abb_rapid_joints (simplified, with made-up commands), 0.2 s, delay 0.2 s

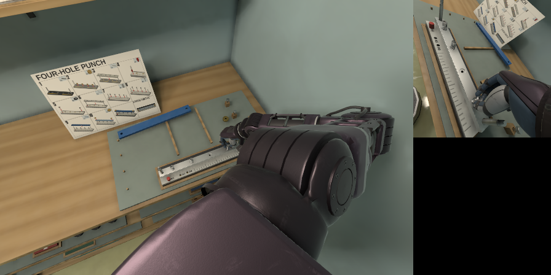R joints -42 58 2 104 48 -30 11, 259 -369 85, -16 5 -99, 98 8 -15, 8, tips 13 29 104, 20 50 105, 6 49 105, -8 36 47, -18 35 43. Torso joints 858. Base. Head -48 60. Camera 93 -53 762, 33 -37 -87, -75 -67 0
MoveAbsJ [-42.1,57.7,2.2,104.5,48.2,-29.8,11.0], v10, fine, tool0;
g_MoveTo 7.7;
Set_thumb [13.4,29.1,104.1];
Set_index [20.1,49.6,104.9];
Set_middle [5.5,49.3,104.9];
Set_ring [-8.5,36.4,47.1];
Set_little [-18.2,34.7,42.7];
Set_torso [857.8];
Set_base [0.0,0.0,0.0];
Set_head [-48.3,60.2];

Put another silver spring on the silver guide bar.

MoveAbsJ [-42.0,57.6,2.1,104.4,48.2,-29.8,11.0], v10, fine, tool0;
g_MoveTo 33.1;
Set_thumb [12.4,17.2,104.1];
Set_index [20.1,62.6,104.8];
Set_middle [5.5,62.3,104.8];
Set_ring [-8.5,34.9,51.1];
Set_little [-18.2,33.7,46.7];
Set_head [-48.2,60.2];
